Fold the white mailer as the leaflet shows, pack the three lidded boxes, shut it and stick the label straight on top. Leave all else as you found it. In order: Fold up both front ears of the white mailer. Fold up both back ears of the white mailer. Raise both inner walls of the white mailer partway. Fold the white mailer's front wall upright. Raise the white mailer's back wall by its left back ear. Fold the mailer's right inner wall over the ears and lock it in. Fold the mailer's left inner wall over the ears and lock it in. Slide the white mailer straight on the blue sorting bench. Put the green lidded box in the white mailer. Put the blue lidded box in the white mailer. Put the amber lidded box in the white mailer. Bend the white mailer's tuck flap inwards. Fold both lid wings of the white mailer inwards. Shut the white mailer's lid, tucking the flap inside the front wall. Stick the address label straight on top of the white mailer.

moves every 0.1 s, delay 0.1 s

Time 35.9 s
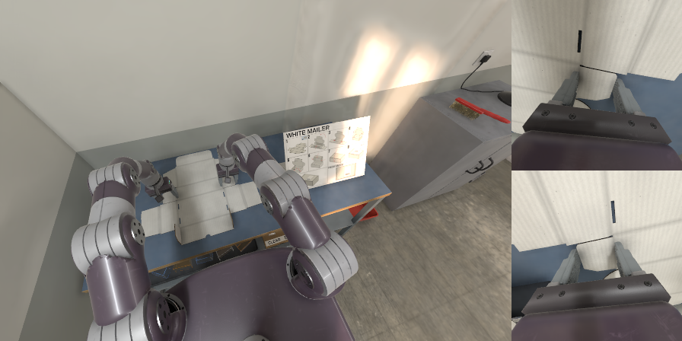C553 R465706387494600497405493469064e497602343 L398706365507600502405507469063e415600317 E482553

R495487497 L506487500
R494483497 L508484501
R491481496500500502506 L511482502500500498507
R488480495 L514481503
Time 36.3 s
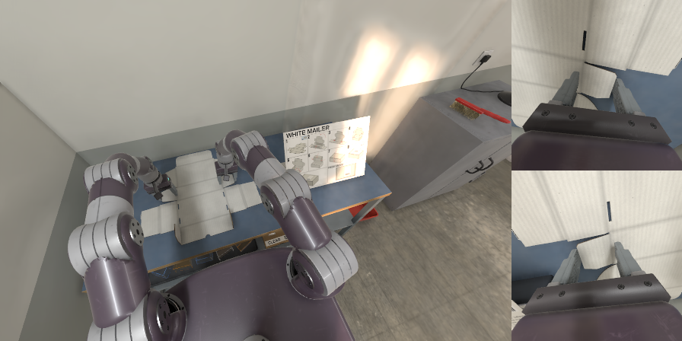C553 R464700386494600498405493469063e496598343 L399700365507600502405507469062e416596317 E482553

R484482494 L517483504
R481485493 L520485505
R477488492499500503500 L524488506501500497500
R475492491499500504505 L526492506502500496505
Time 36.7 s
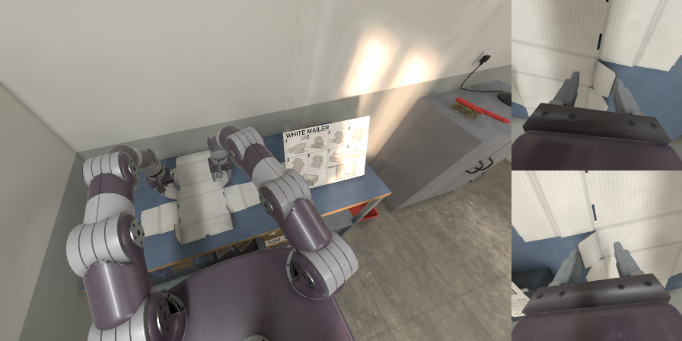C553 R458692385493600498405493469061e494593341 L405692368507600502405507469061e419590317 E482553

R474497491498500507500 L526497507502501494500
R476502491497500510490 L525502506502500491490
R479507492496500512494 L523507506503500488494
R482511494496500513495 L520510505504500486495
